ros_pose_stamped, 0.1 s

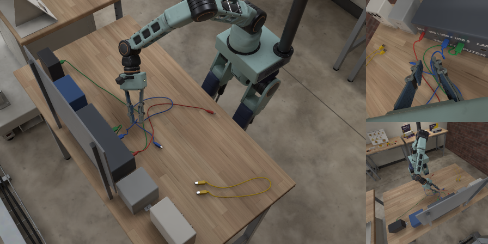R 606 7 105, 35 59 -73, 67 -70 -24, 26. Base. Camera 1011 785 1451, -34 -41 -85, -79 61 3
pose: {position: {x: 0.6058, y: 0.0075, z: 0.1050}, orientation: {x: -0.878, y: -0.308, z: -0.281, w: 0.235}}
gripper: {position: 0.0260}
base: {forward: 0.0000, left: 0.0000, turn_left: 0.000}

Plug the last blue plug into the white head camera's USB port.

pose: {position: {x: 0.6004, y: 0.0256, z: 0.1050}, orientation: {x: -0.854, y: -0.412, z: -0.251, w: 0.195}}
